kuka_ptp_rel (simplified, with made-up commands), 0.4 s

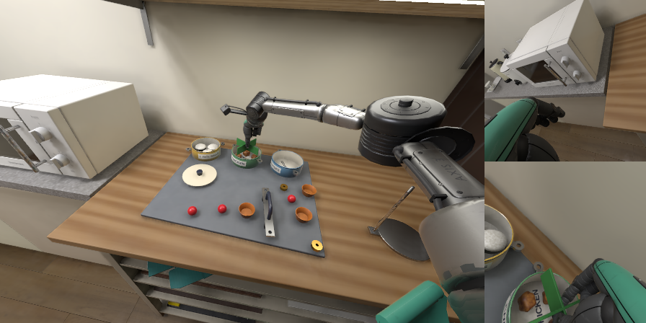R joints 109 38 -112 64 74 -56 56, 710 -297 102, 0 0 -100, 93 -36 0, 0, tips 15 36 124, 16 57 125, 7 45 63, -10 43 56, -22 42 51. L joints 100 84 -53 124 84 -97 46, 419 332 313, 0 0 -100, -98 -17 0, 96, tips 15 12 123, 21 -106 124, 4 -106 125, -13 -107 122, -28 -104 102. Torso joints 225. Base. Camera 151 -33 460, 74 -32 -59, -36 -93 5

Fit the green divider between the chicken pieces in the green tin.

R: PTP_REL {A1 -0.55, A2 -1.08, A3 0.25, A4 -2.09, A5 0.18, A6 -0.21, A7 0.03}
R: GRIP(0.0)
L: PTP_REL {A1 -0.06, A2 0.00, A3 -0.06, A4 -0.11, A5 -0.05, A6 0.09, A7 -0.09}
